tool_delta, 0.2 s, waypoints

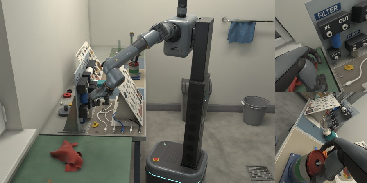R -21 817 2389, -21 98 4, -40 -5 -92, 55, tips 16 -3 124, 28 91 125, 6 45 64, -14 43 56. L -197 741 1460, 3 97 26, 100 -4 2, 18, tips 17 -22 108, 26 -70 109, 6 -44 75, -13 -40 67. Base. Camera 949, 1 41 91, 100 -1 0

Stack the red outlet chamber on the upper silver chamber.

R501500506500500500485t502515502i499485500m500500500r500500500 L500500500500500500501t500500500i500501500m500500500r500500500 B500500500
